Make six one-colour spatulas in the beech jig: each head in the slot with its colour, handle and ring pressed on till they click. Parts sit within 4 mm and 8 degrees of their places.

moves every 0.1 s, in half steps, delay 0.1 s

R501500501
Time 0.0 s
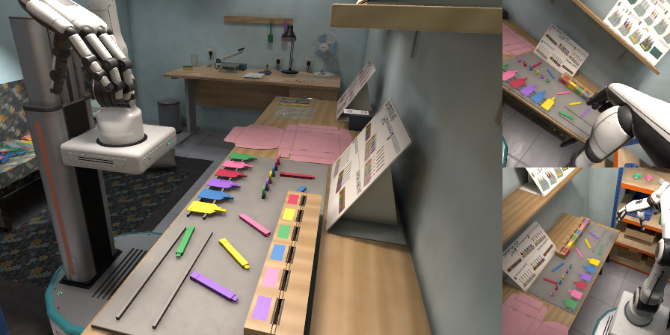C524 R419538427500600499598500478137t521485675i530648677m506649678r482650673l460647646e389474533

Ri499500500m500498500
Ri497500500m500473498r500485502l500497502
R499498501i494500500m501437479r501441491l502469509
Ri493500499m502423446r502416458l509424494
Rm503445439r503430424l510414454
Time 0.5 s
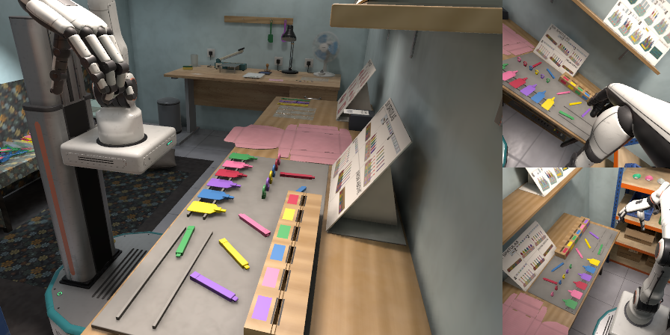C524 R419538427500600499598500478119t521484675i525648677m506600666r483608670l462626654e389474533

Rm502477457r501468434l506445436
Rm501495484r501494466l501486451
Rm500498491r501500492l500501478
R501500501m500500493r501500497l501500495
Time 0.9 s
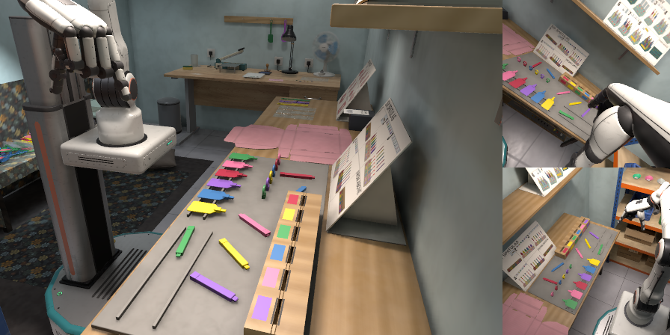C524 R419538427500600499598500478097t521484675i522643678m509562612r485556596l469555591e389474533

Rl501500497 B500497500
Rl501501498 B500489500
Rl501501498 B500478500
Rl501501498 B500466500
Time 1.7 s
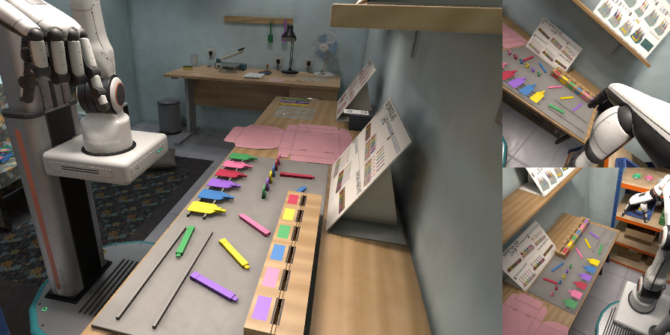C524 R414538402500600499598500478097t521484675i522643678m509562605r486557593l470555585e383474507

B500434501
B500434501
B500437500
B500440500
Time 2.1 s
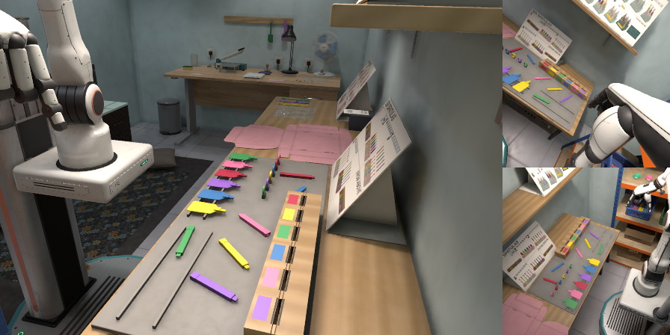C524 R408538377500600499598500478097t521484675i522643678m509562605r486557593l470555585e378474486

B500444501
B500451501
B500459500
B500469500
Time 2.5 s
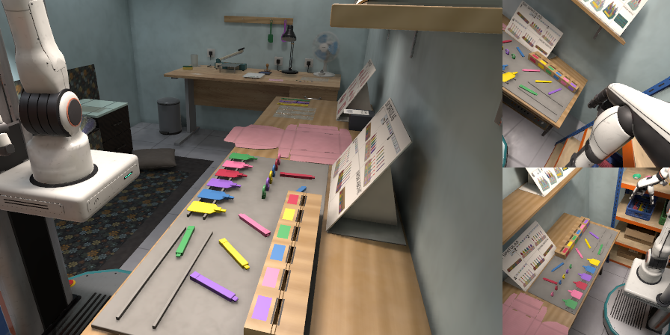C524 R403538354500600500598500478097t521484675i522643678m509562605r486557593l470555585e373474462

B500479500
B500491500
hold
hold
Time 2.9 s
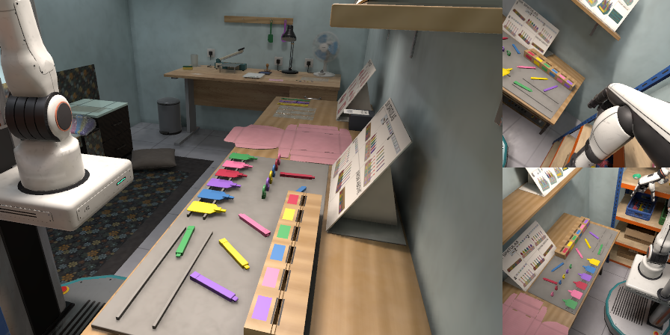C524 R402538347500600500598500478097t521484675i522643678m509562605r486557593l470555585e371474453

hold
hold
R505504509500498500500t500504501i500497500
R512510519503496500500t500510501i500492500
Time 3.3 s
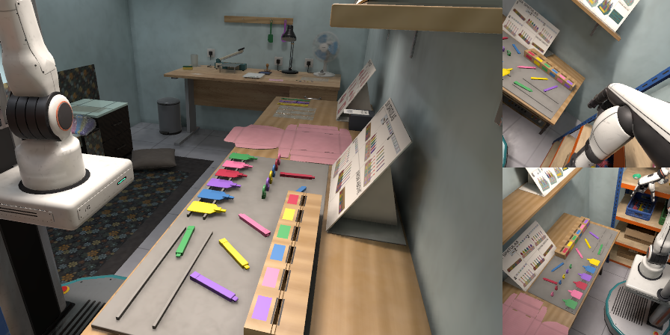C524 R402538347500600499598500479097t521484675i522643678m509562605r486557593l470555585e371474453

R523518531503492500500t500514501i500492499
R533526541504488502500t500513500i500493498
R543536555507482502500t500512500i500492499
R550544563508478500500t500513500i500488500
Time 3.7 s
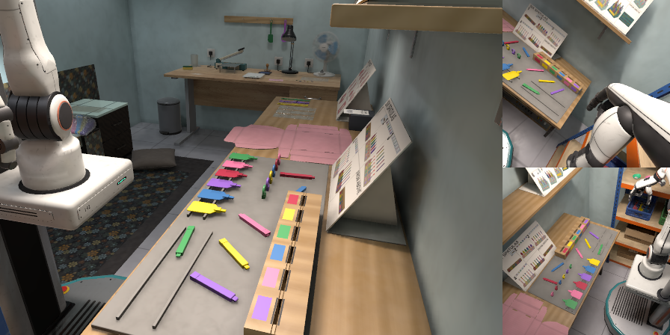C524 R408543355499600502599502486075t522500676i522631678m509562605r486557593l470555585e371474455

R554550570508476500500t500513500i500486500
R557552573510476502500t500512500i500487499
R557550573511474500500t500510499i499487491
R558550574511470500500t500509495i500487484
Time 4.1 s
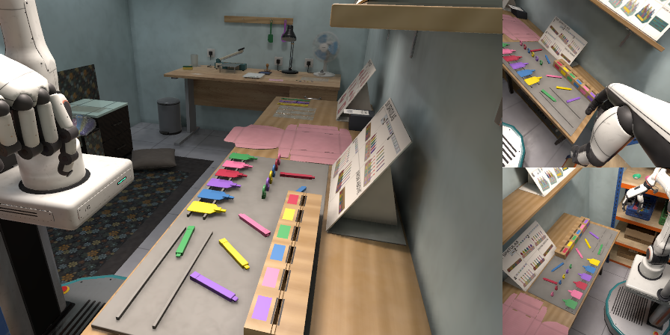C524 R422556372496600509600504508048t522517676i522611675m509562605r486557593l470555585e372474458

R558552574513470502500t500510487i502488481
R560552576513470502500t501509483i502490488
R560552573513468502500t500503491i502490495
R558552574511466500500t501504490i501494499
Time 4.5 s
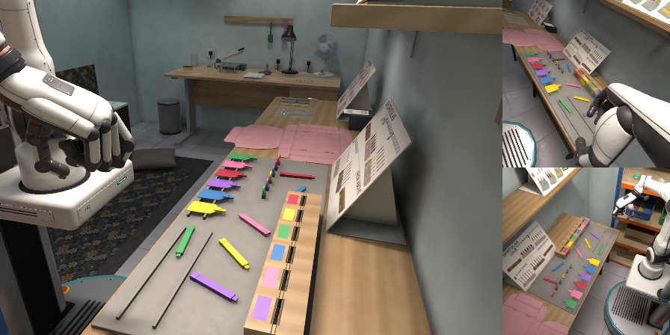C524 R433566387491598515596505528030t523529662i524598657m509562605r486557593l470555585e373474456

R558554574513466502500t502509494i501494500
R558552574511466503500t502512495i501496500
R561552574511466503500t501510499i500496500
R561552577510464502500
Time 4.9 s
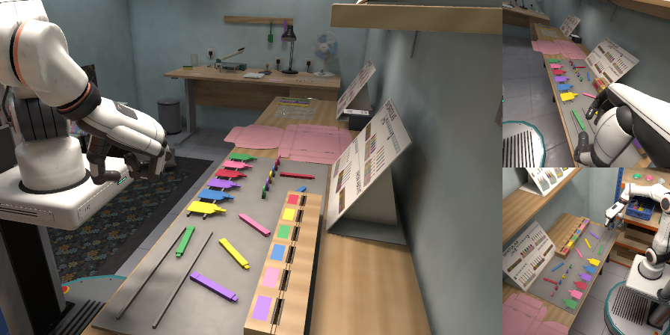C524 R446578403482597519584505554017t524538655i525591657m509562605r486557593l470555585e378475449

R558552574510464502500t500501500
R560554576510464502500t500501500
R560554576507464502500t500498499
R558552574506466500500t501502498i501496498m500500499r500501499l501500499
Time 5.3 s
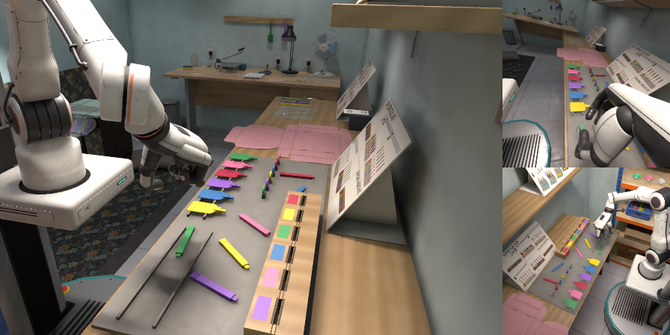C524 R458590420473594518566504575013t524542655i525590657m509562605r486557593l470555585e390478441

R558552577507466499500t500502500i500499500m500500501r500501500l501500500
R558554577506466497500m500500501
R557552573503468497500r500500501
R553552568503472497500i500501500
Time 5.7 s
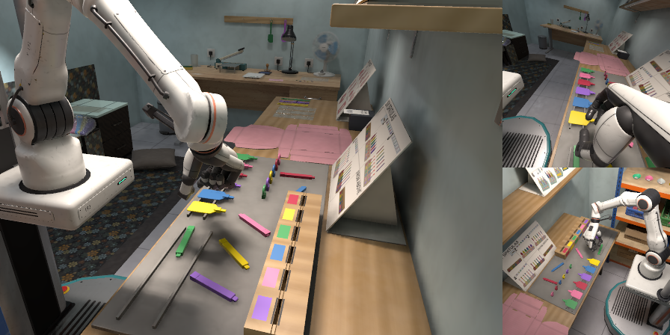C524 R472603438467593512540502591011t524544655i525589657m509561605r486557593l470555584e410486439

R545550560504476496500
R532544546503482494500
R522536532502488496500
R515528519502494496500
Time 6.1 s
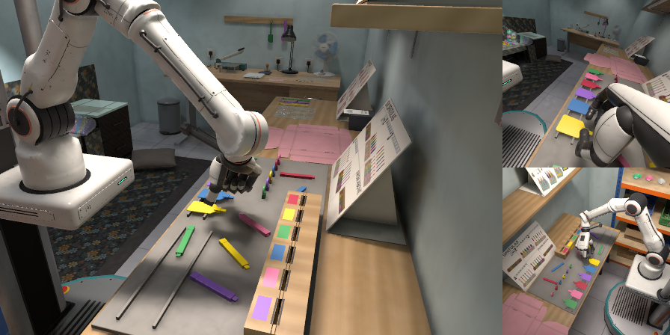C524 R480613449465593508525501597011t524544655i525590657m509561606r486557594l470555585e422493440

R508520509502498496500
R501512501
R499504499
hold
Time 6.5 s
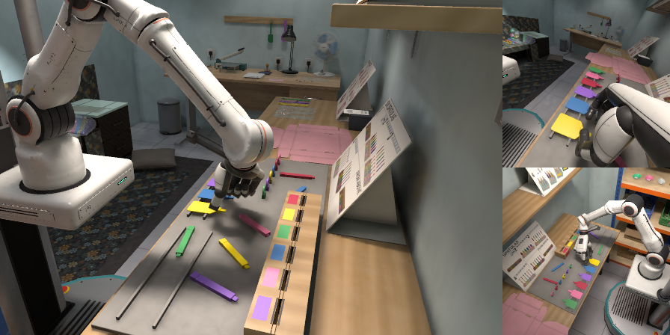C524 R482617450467594508524500597011t524544655i525590657m509561606r486557594l470555585e424494440

R497500500
hold
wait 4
R497496500
hold
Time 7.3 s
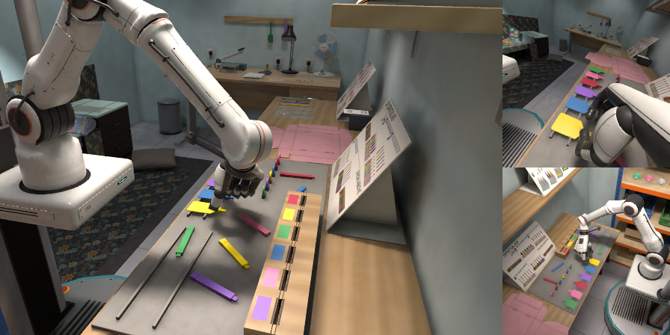C524 R482617450467594509524500597011t524544655i525590657m509561606r486557594l470555585e424494440

hold
hold
R500504497
R500510494
R499520493499498501500
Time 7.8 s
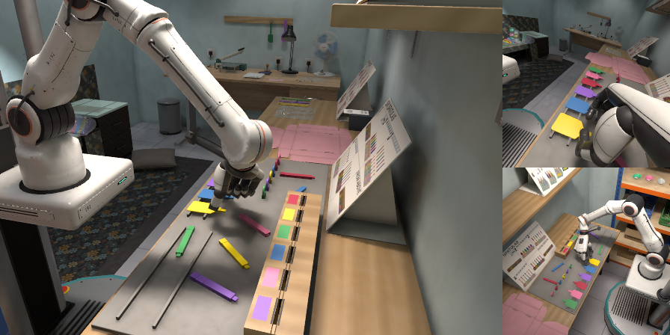C524 R482617450467594509524500597011t524544655i525590657m509561606r486557594l470555585e425495439

R499528496
R499530499499500499500
R497524500
R497514500
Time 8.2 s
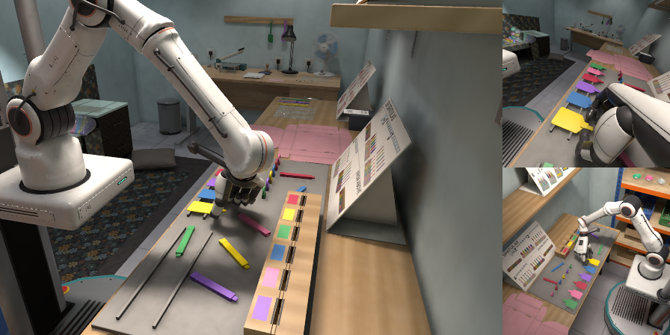C524 R482623449466594508524501597011t524544655i525590657m509561606r486557594l470555585e427497439

R499506499
R499502499
hold
hold
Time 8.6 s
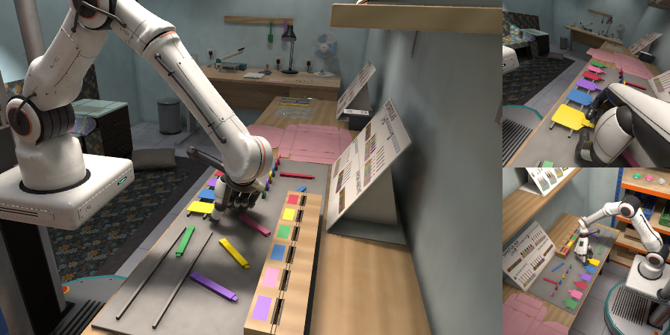C524 R482625449467594508524501597011t524544655i525590657m509561606r486557594l470555585e428498438

hold
Rt500505500i500495500
hold
Ri500495500
Rt500503500i501494500
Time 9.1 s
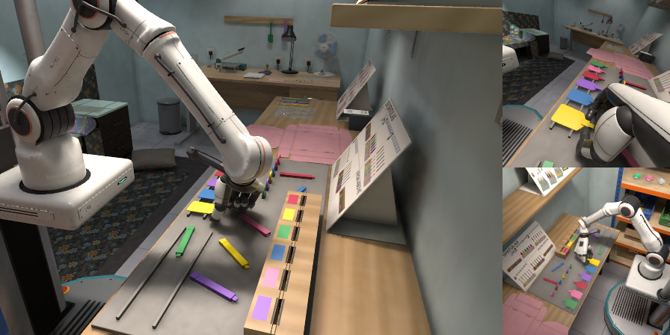C524 R482625449467594507524501597005t524548655i525586657m509561605r486557594l470555585e428498438

hold
Rt500499499i500499499
Rt501505497i501494496m500500498r500500498l500500499
Rt502512493i502487492m500500495r500500496l500500496
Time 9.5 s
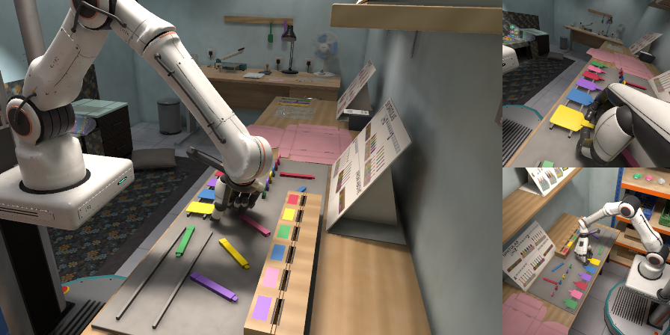C524 R482625449467594507524501597003t524549654i526583657m509561605r486557593l470555584e428498438

Rt502518491i503482490r500500496l501500496
Rt502517492i503484491m500500495r500500496l501501496
Rt502517493i503484492m500500495r500500496l501501496
Rr500500496
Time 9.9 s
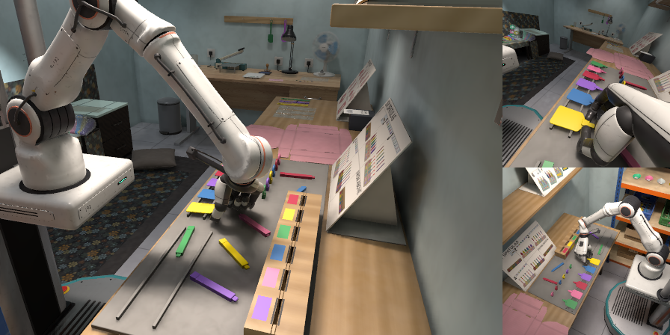C524 R482625449467594507524501597000t524551653i526581656m509562598r486557588l470556579e428498438

Rm500500496r500501496l500501497
Rm500500496r500501496l500501497
hold
Rm500500496r499501497l500501497
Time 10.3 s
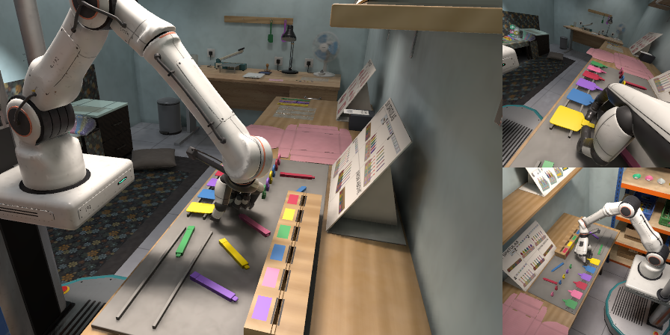C524 R482625449467594507524501597000t524551653i526581656m509562593r486557583l470558575e428498438

R499496501
R499490501m500501497r499502498l500501498
R499480499
R499470499497498500500i504483491m500502499r500502498l500501499
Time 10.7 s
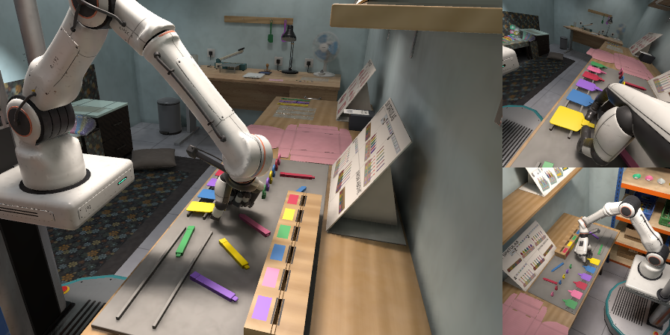C524 R482624449467594507524501597000t524551653i526581656m509562590r486559581l469559573e427497438

R503460500493498498500
R507452502483494494500
R511446500472490488500
R515446502462488483500
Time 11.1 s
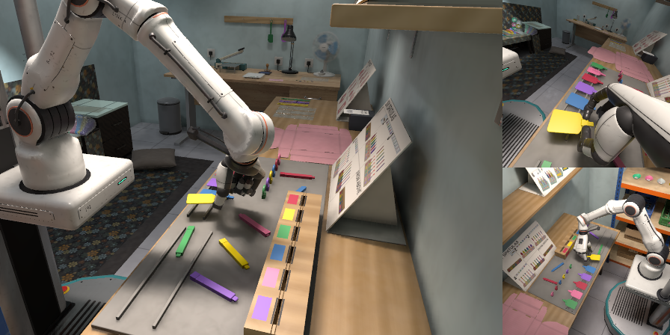C524 R483615448470595497521509597000t523551653i532580656m509564589r486560580l469560572e423492442

R518452499454486480500
R520460498453486476500t505516492r500501499
R523464495453488473500
R524468494454490469500
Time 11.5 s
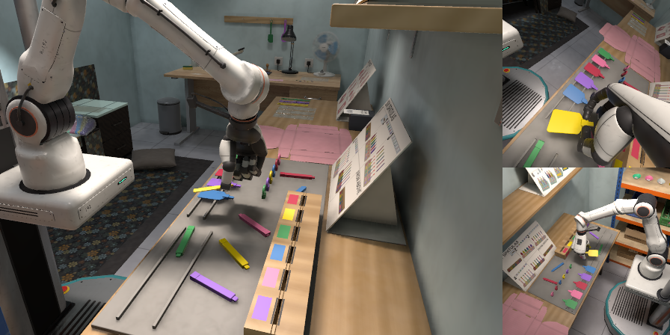C524 R489605446488592463516539591000t524551653i532581656m509564589r486561579l469560572e410483452

R526470492457490463500
R526470490462490459500
R527470485466490455500t505516493i497484491
R532470484473490451500
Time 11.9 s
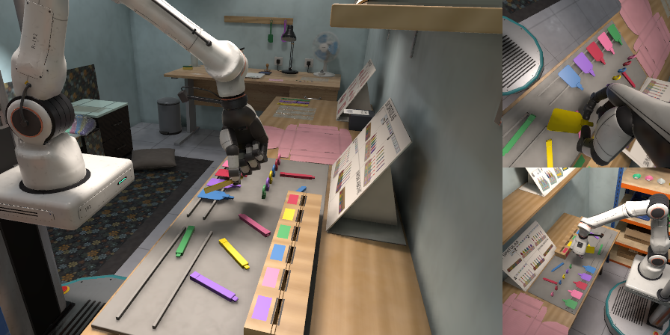C524 R497598442514576436525559577000t524551653i532581656m509564589r486561579l469560572e397478459

R533472483483490450500
R536474480492488450500t504516493i502485491
R536476477499488452500
R536478477504488455500
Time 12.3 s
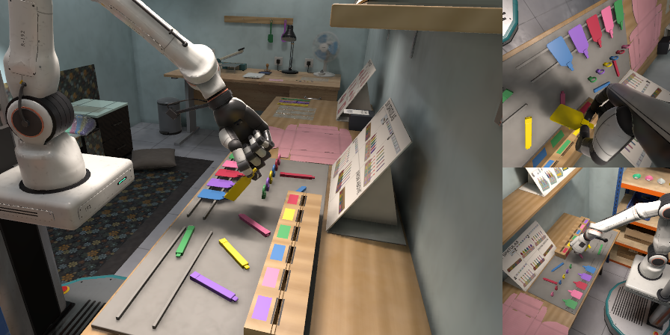C524 R508590438547556432543553573001t527551654i528581657m509564589r486561579l469560572e383475460

R536480477507488458500
R538482473507488461500
R539484472508488462500
R541486470514486465500
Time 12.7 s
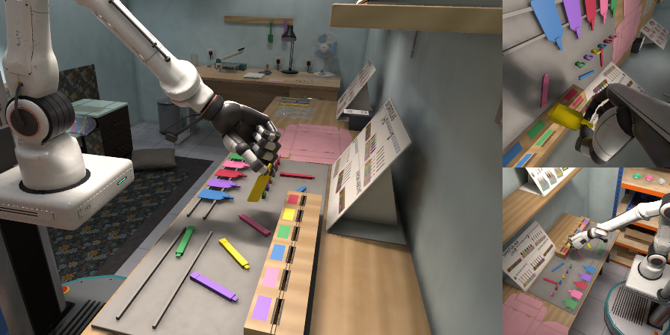C524 R518585434567543440550534580001t527551654i529581657m509564589r486561579l469560572e383475458

R542490469520484468500
R542492469524478473500
R541496467526474478500
R538502467526472484500
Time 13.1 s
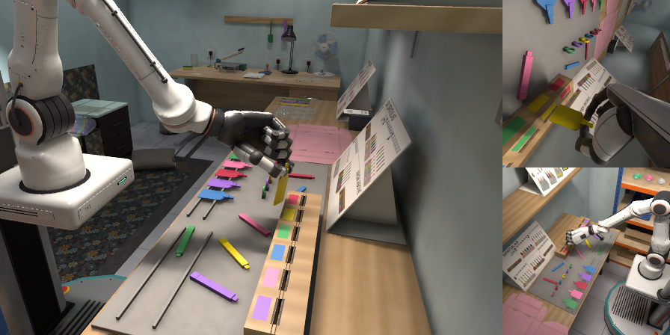C524 R527582430582537456543513590000t527551654i529581657m509564589r486561579l469560572e391476454

R534508471522474488500
R526510475516478491500
R518512481510484493500
R510512488507488496500
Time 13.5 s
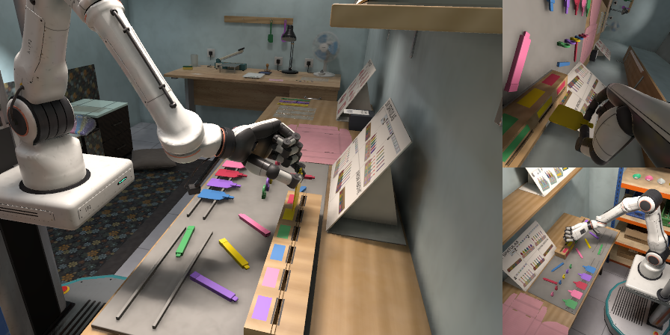C524 R534584426590536477526496597000t527551654i529581657m509564589r486561579l469560572e404482443

R504510493
R500506497
hold
hold
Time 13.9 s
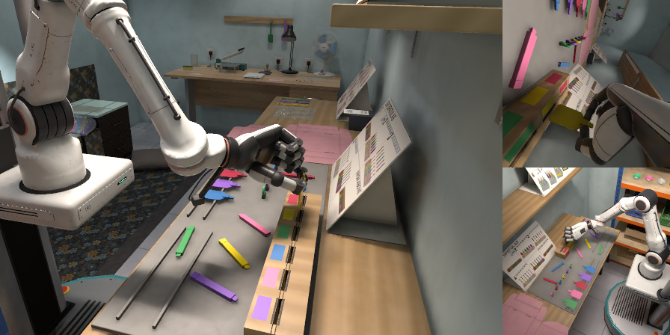C524 R535586425592536482522494597000t527551654i529581657m509564589r486561579l469560572e409485439

hold
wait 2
R499504499497496494500
R497510497495490491500
R497512497496492493500
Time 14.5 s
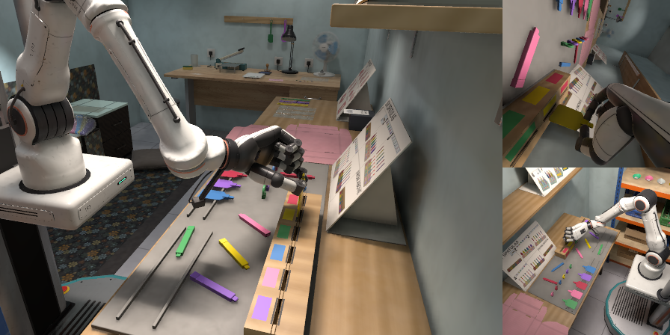C524 R535587425593532484519495598000t527551654i529581657m509564589r486561579l469560572e411486437

R499512499497496497500
R499510501
R499506501
R499502501
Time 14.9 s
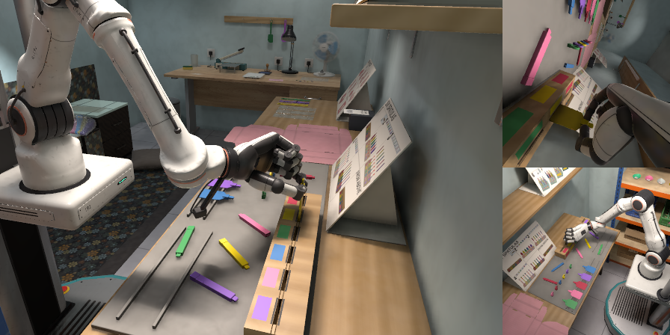C524 R535589425594531485517496599000t527551654i529581657m509564589r486561579l469560572e412488436

R497500500
hold
hold
R499506501
R499516501
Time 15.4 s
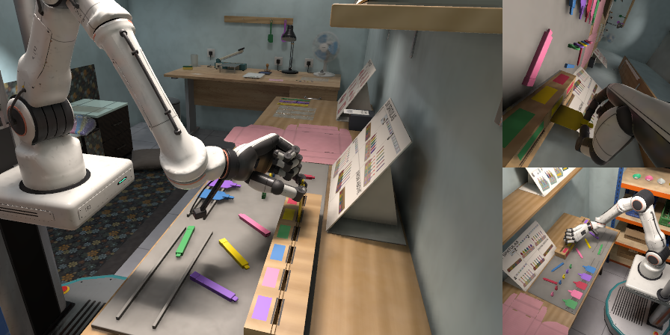C524 R535590425594531485517496599000t527551654i529581657m509564589r486561579l469560572e413488436

R499528501
R497534500t502515494i500484490
R497534500
R499526499
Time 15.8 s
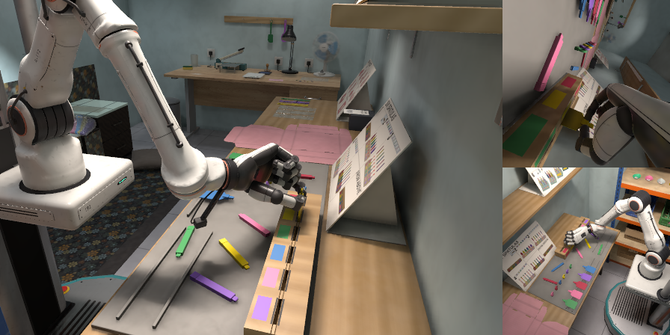C524 R535596425594531485517496599001t526550654i526581656m509564589r486561579l469560572e416491434

R499516501
R499504501
R497500500
hold
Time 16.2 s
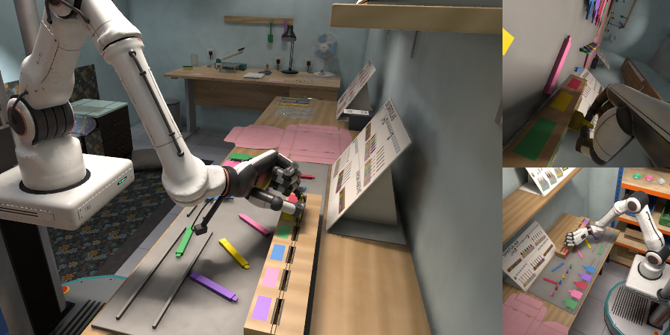C524 R535600425594531485517496599001t526550654i526581656m509564589r486561579l469560572e419493432

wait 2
Rt502508497i502492496
Rt500501500i500499500
Rt500499500i500501500
Rt500498500i500501500
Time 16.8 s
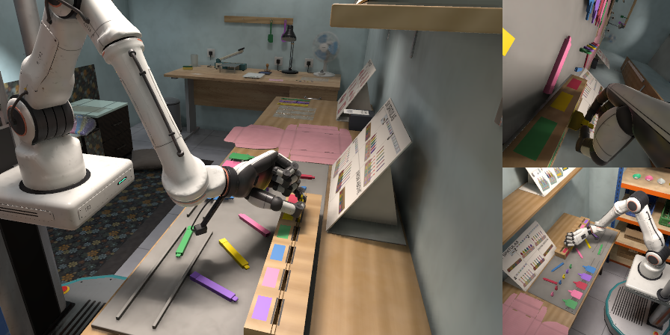C524 R535600425594531485517496599003t526549654i526582657m509564589r486561579l469560572e419493432

R499498501t501498499i500501499
Rt501498499i500502499
Rt500494500i499507499m500499506r500498505l501498504
Rt498495501i499506500m500499508l500498504
Rt498498501m500500508r500498510l501497508
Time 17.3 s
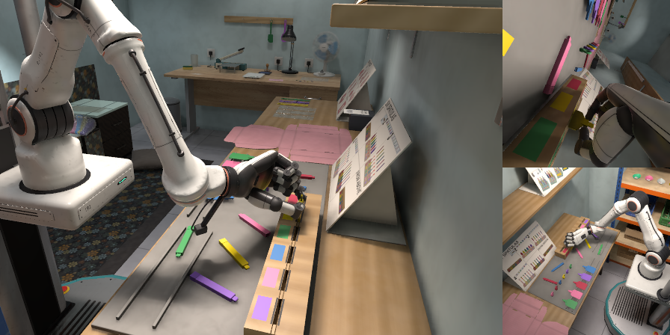C524 R535600425594531485517496599010t526544654i525588656m509563593r486559582l469558574e419493432

Rm500500508r500498507l500499505
Rm500499507r500500505l501500504
Rr500500503l501500502
Rm500500503r500500503l501500502
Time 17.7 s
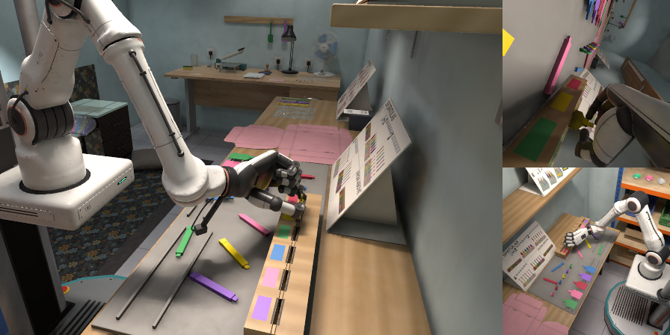C524 R535600425594531485517496599011t525544654i525590656m509562603r486558590l469557581e419493432

Rm500500502l500500502
Rr500499502l500500502
R496498501
R493496501l501499501
R487492501l501499501
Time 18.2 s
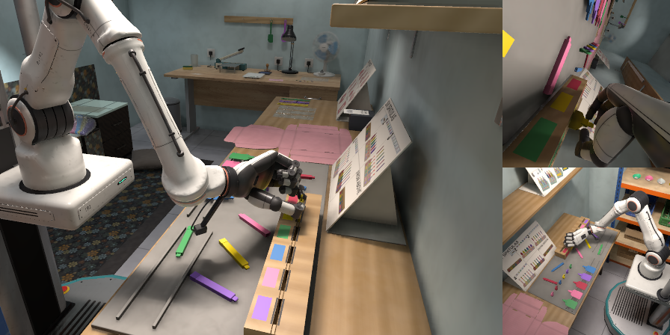C524 R535600425594531485517496599011t525544655i525590656m509562605r486557593l469556584e419493432

R480488502
R473486506504498502500
R466484510507498504500
R458486514511496509500
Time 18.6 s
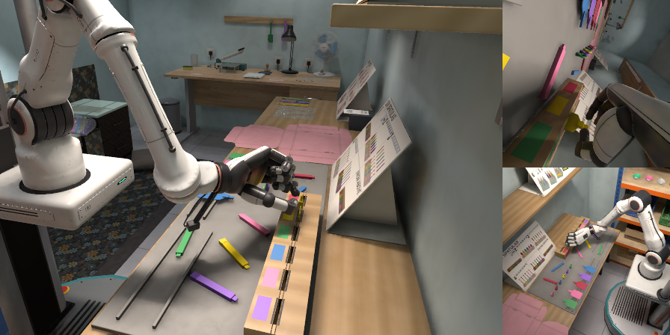C524 R530597426594532487516494599011t525544655i525590656m509562605r486557594l470555584e416491433

R454488521516494515500
R454494527522490523500
R456498532527488532500
R461502534530488538500
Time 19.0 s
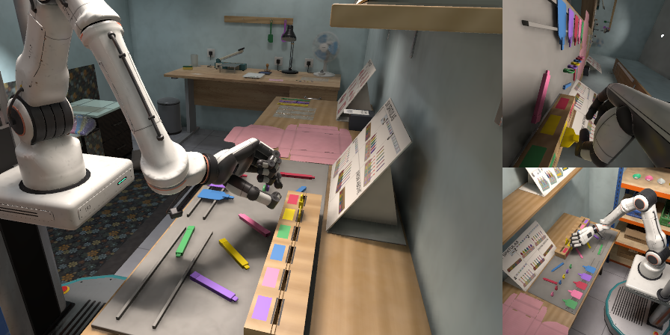C524 R519597433587549499512480597011t525544654i525590656m509562605r486557594l470555584e409486435

R463506537528488542500
R462508538525486545500
R463508540522486547500
R465510538517488550500
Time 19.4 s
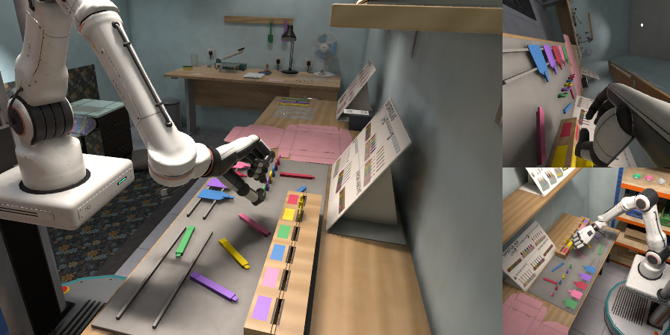C524 R511600441569571516512467594011t525544654i525590656m509562605r486557594l470555584e408486436

R466510540512488551500
R467510544508488553500
R467510544504488554500
R467510544498490554500
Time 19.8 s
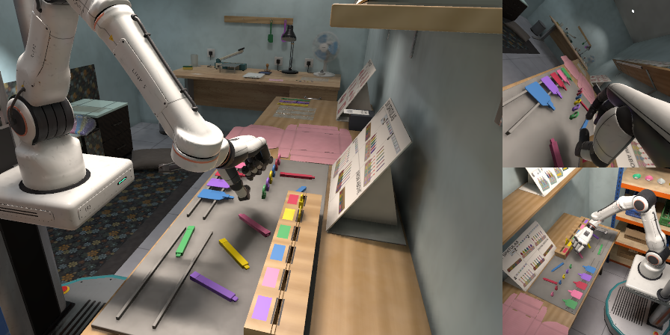C524 R500604452529591528518466592011t525544654i525590656m509562605r486557594l470555584e412487438

R467512544492492554500
R469512546488494552500
R470516547484494550500
R473518542483496543500
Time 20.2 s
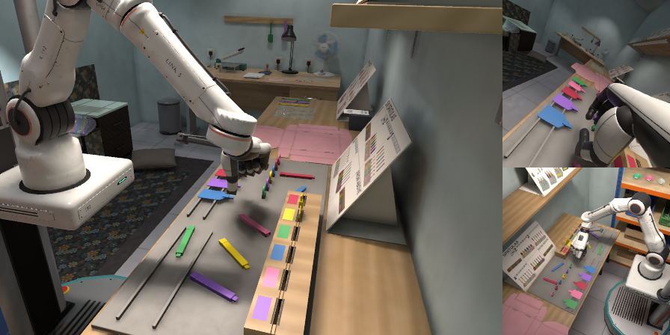C524 R493607460494598521523481595011t525544654i525590656m509562605r486557594l470555584e416488442

R476520533483498535500
R482522525488498525500
R488520517491500517500
R493518510494500508500
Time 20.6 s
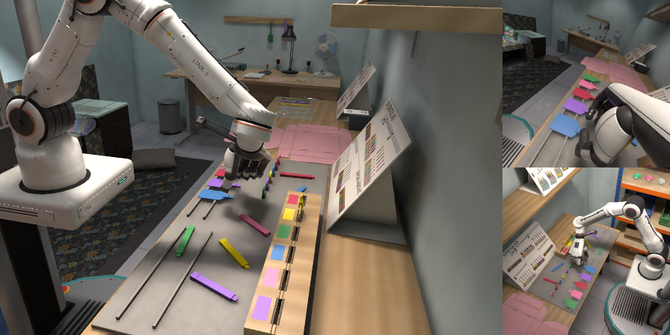C524 R487612467469595510524498597011t525544654i525590656m509562605r486557594l470555584e423492447

R496512504
R497508500
hold
hold
